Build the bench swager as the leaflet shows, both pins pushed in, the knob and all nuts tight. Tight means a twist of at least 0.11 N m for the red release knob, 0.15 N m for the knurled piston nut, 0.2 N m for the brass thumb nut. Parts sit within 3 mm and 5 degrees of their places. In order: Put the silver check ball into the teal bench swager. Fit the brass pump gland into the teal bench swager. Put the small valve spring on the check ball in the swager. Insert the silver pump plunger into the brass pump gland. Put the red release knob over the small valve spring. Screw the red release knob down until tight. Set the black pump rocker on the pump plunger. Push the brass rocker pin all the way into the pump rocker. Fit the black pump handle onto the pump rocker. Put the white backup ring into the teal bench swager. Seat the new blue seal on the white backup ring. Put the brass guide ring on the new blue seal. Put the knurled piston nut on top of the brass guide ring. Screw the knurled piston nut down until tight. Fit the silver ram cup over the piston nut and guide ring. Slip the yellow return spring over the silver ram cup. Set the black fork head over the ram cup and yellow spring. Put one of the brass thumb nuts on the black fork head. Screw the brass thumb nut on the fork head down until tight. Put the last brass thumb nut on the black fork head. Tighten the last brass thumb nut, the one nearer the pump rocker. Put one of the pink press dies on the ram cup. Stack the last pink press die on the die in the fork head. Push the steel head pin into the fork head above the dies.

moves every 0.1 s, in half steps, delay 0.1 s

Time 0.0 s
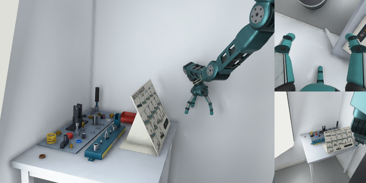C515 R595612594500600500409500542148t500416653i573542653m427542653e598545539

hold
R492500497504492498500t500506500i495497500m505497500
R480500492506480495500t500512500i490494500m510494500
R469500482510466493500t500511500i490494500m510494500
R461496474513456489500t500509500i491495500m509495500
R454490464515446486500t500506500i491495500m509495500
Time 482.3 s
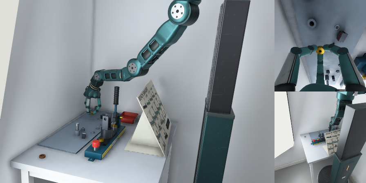C515 R439630603496600494570498429020t500481652i516509652m485509652e504551556

R500458500e500460500
R500456498e500454500
R502464498e498460500
R500480500e498476500
hold
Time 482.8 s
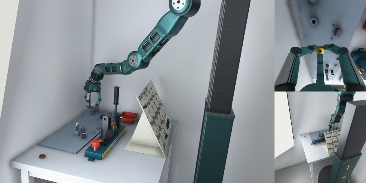C515 R439620602496600494570498429020t500481652i516509652m485509652e504542556

hold
hold
hold
hold
B494500498
B481500492
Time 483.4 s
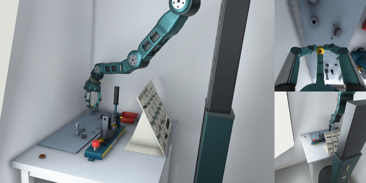C515 R439620603496600494570498429020t500481652i516509652m485509652e504541556

B465501485
B451501477
B444502474
B443502475
B450502478
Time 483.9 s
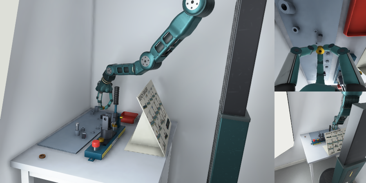C515 R461621604496600494567498426020t500481652i516509652m485509652e523541554

B462501485
B479501492
hold
hold
hold
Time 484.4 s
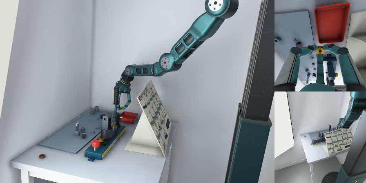C515 R483620604495600494563499422020t500481652i516509652m485509652e542541552

hold
hold
hold
hold
hold
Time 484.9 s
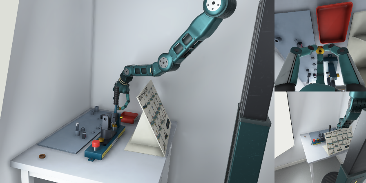C515 R481620604495600494563498422020t500481652i516509652m485509652e541541552

hold
R504484491500502500500 B500500500
R512466474499504498500
R525462448501510498500
R534466427503514497500t500512495i484491491m516490491
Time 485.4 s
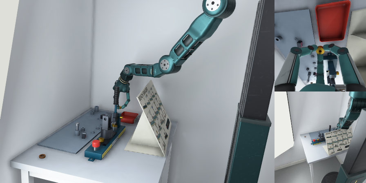C515 R482617603496600494562498422020t500481652i516509652m485509652e543544549

R542470404503520497500t500513494i482490490m518489489
R547468390505524495500t500515493i480488488m520488487
R548470386507528496500
R543470389509530495500m520488488
R528474395511536495500
